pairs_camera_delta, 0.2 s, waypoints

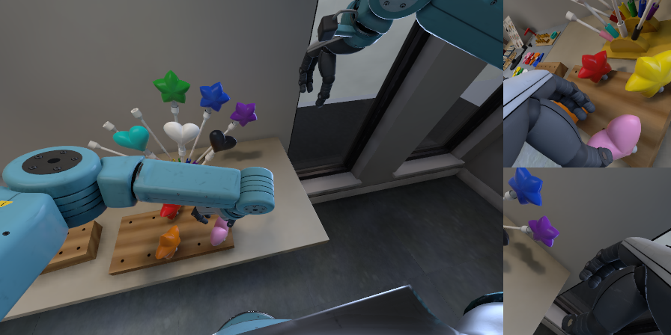R 136 -164 423, 0 67 75, -23 -73 65, 49, tips 15 15 124, 24 79 125, 6 79 125. L -91 142 512, 0 67 74, 97 19 -17, 50, tips 15 -14 124, 24 -79 125, 6 -79 125. Base. Head -13 48. Camera 626, 0 -67 -74

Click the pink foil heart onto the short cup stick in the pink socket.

R: position x=+0 y=+0 z=+0 grip=+1 thumb thumb_x=+0 thumb_y=+0 thumb_z=+0 index index_x=+0 index_y=-1 index_z=+0 middle middle_x=+0 middle_y=+0 middle_z=+0 | L: position x=+0 y=+15 z=+16 rotation rx=+0.0 ry=+0.3 rz=+0.4 grip=-1 thumb thumb_x=+0 thumb_y=+0 thumb_z=+0 index index_x=+0 index_y=-1 index_z=+0 middle middle_x=+0 middle_y=+0 middle_z=+0 | base forward=+0 left=+0 turn_left=+0.0
